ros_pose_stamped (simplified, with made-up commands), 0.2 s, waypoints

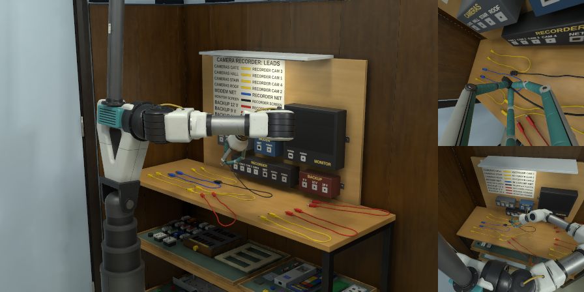R 539 -3 122, 23 67 -70, -22 -67 -71, 8, tips 0 -13 199, 7 4 199, -8 4 199. Base. Camera -1025 -1635 717, 67 71 -23, 73 -68 -1
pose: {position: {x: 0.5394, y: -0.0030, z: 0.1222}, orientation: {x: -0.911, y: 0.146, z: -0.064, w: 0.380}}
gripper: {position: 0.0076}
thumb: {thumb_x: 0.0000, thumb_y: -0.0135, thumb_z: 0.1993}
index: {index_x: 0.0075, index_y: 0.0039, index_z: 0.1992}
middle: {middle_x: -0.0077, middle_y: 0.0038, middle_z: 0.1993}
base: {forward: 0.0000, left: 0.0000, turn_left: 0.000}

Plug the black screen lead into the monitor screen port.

pose: {position: {x: 0.5421, y: -0.0332, z: 0.1394}, orientation: {x: -0.893, y: 0.237, z: -0.100, w: 0.370}}
gripper: {position: 0.0000}
thumb: {thumb_x: 0.0000, thumb_y: -0.0137, thumb_z: 0.1994}
index: {index_x: 0.0013, index_y: 0.0036, index_z: 0.1974}
middle: {middle_x: -0.0016, middle_y: 0.0035, middle_z: 0.1975}
base: {forward: -0.0001, left: -0.0001, turn_left: 0.000}
